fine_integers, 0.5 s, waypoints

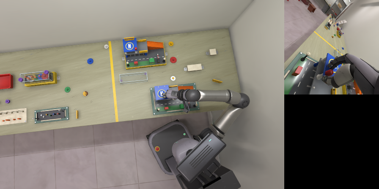R 405 -56 143, 3 5 -100, 68 73 6, 27, tips 13 20 104, 19 60 105, 6 59 105, -8 34 53. Base. Camera 325 167 1319, 15 -7 -99, -46 -89 0
40494,-5593,14300,11402,29128,865,2706,1316,1983,10429,1937,6020,10533,566,5877,10485,-839,3375,5301,0,0,0

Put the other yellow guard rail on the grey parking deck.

44399,-5095,17258,11570,29192,353,2584,1214,1977,10445,1940,5890,10576,538,5824,10496,-841,3384,5473,1,17,0
